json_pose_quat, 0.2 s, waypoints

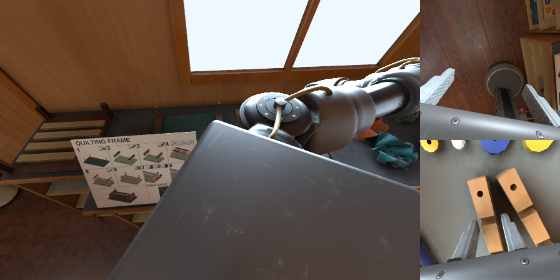R -48 -656 64, 0 0 -100, -50 86 0, 36. L 538 332 417, 0 0 -100, 0 -100 0, 110. Base. Head -64 53. Camera 83 -67 700, 26 -55 -80, -90 -44 0
{"right": {"position": [-0.048, -0.656, 0.064], "rotation": [0.001, 0.260, -0.966, -0.001], "gripper": 0.036}, "left": {"position": [0.538, 0.332, 0.417], "rotation": [0.000, 1.000, 0.000, 0.000], "gripper": 0.110}, "base": [0.000, 0.000, 0.000], "head": [-1.120, 0.919]}

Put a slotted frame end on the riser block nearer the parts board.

{"right": {"position": [-0.048, -0.656, 0.056]}}
